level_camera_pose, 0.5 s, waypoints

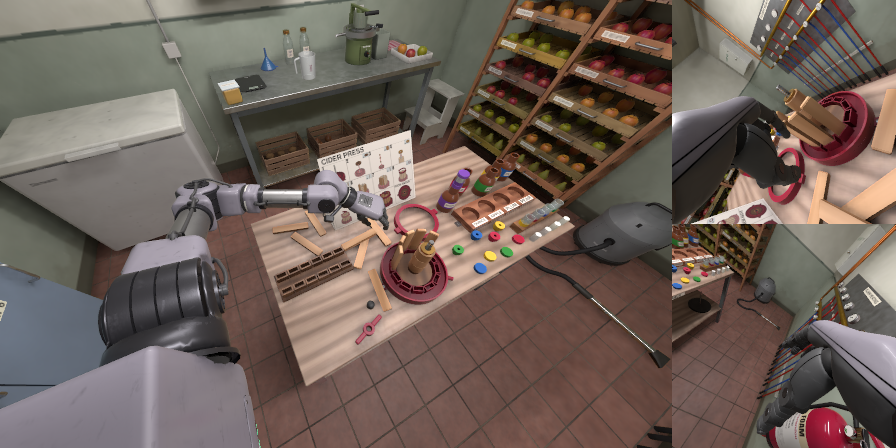R 427 287 -374, 0 100 0, 91 0 42, 96, tips 15 -12 123, 26 105 124, 5 106 125, -16 106 122, -40 102 103. L 135 605 435, 37 92 13, -88 31 35, 27, tips 15 -18 125, 23 -75 126, 5 -44 74, -11 -40 66, -27 -38 59. Base. Head 65 54. Camera 789, 0 81 59, 100 0 0
R607572157500600500591500542096t500500500i500500500m500500500r500500500l500500500 L534651359537592513412531535027t500500500i500500500m500500500r500500500l500500500 B500500500 E500500

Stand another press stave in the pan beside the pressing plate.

L509684363541591509441519578027i500499500m500500499
